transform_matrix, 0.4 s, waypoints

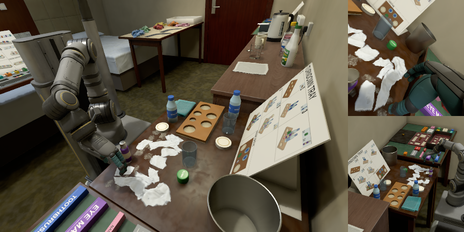R 349 -202 85, 0 0 -100, 100 -2 0, 63, tips 13 2 104, 18 77 105, 3 77 105. Base. Camera 687 -379 481, -44 69 -58, 86 50 -7
matrix: 0.016 1.000 0.001 0.349 1.000 -0.016 -0.001 -0.202 -0.001 0.002 -1.000 0.085; gripper: 0.063; thumb: 0.013 0.002 0.104; index: 0.018 0.077 0.105; middle: 0.003 0.077 0.105
base: 0.000 0.000 0.000

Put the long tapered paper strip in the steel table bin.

matrix: 0.330 0.944 0.003 0.353 0.944 -0.330 -0.001 -0.181 0.000 0.003 -1.000 0.044
